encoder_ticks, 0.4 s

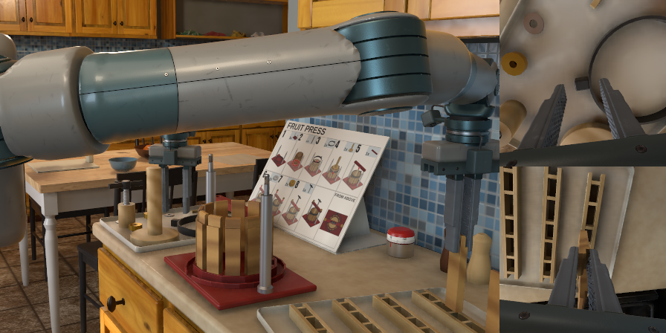R joints 101 38 -106 68 -78 84 -47, 740 -352 154, 0 0 -100, 96 -27 0, 13. L joints 89 62 -99 97 88 -80 -99, 597 433 54, 0 0 -100, 70 -71 0, 46. Torso joints 774. Base. Camera -26 -955 443, 51 84 -18, 85 -52 1
3199,2483,838,2817,1156,3008,1516,13,3060,2748,927,3154,3050,1133,918,46,774,0,0,2048

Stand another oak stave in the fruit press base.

3250,2507,815,3076,1158,2981,2010,0,3059,2748,927,3153,3049,1134,917,46,775,0,0,2048
